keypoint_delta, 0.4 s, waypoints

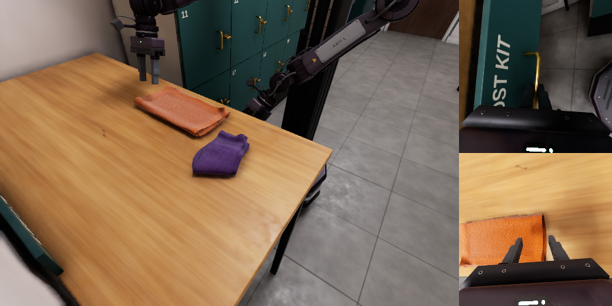R -252 351 724, -7 95 -31, -78 14 61, 54. L 57 541 719, -58 79 -20, 50 53 68, 10. Base. Camera 1227, 1 68 73, 100 -2 0

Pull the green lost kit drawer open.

R502499501499499500499499500 L596501628500499498504504504 B500500500
